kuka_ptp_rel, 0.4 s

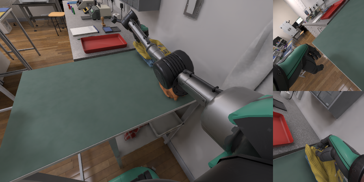R joints 77 10 -20 36 -21 -71 57, 761 -364 991, 18 -23 -96, 60 -74 29, 0, tips 16 46 121, 21 61 125, 4 59 125, -13 55 122, -27 56 109. L joints 9 61 9 118 66 -66 3, 498 331 978, 16 -6 -98, -93 32 -17, 27, tips 15 -26 125, 21 -67 125, 4 -68 125, -13 -68 121, -28 -70 109. Torso joints 252. Base. Head -25 42. Camera 126 -35 1303, 59 -31 -74, -42 -91 5

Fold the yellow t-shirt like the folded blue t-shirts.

R: PTP_REL {A1 0.99, A2 -1.13, A3 -0.01, A4 -1.57, A5 0.05, A6 -0.44, A7 0.24}
R: GRIP(0.4)
L: GRIP(27.0)
